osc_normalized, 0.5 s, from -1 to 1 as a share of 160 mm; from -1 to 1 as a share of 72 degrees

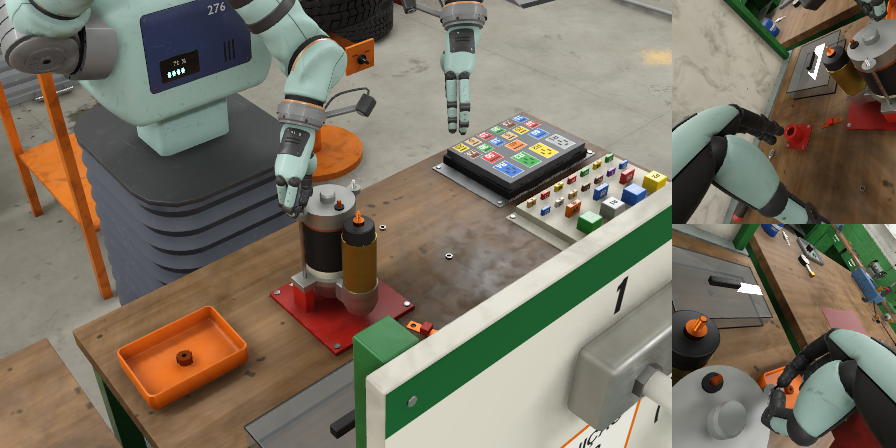R 421 -52 182, 0 -1 -100, 50 -87 0, 1, tips 15 29 90, 15 47 92, 6 38 53. L 444 213 251, 0 0 -100, -77 64 0, 81, tips 13 10 103, 18 -89 104, 3 -90 105. Base. Camera 1133 -520 795, -64 48 -60, 62 79 -3

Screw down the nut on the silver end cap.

[-0.003, 0.002, 0.000, 0.004, -0.002, -0.022, 0.82, -0.001, -0.052, 0.008, -0.007, 0.047, 0.009, 0.000, 0.000, 0.000, 0.000, -0.004, 0.001, 0.000, 0.000, 0.000, -1.00, 0.000, 0.000, 0.000, 0.000, 0.000, 0.000, 0.000, 0.000, 0.000, 0.000, 0.000, 0.000]
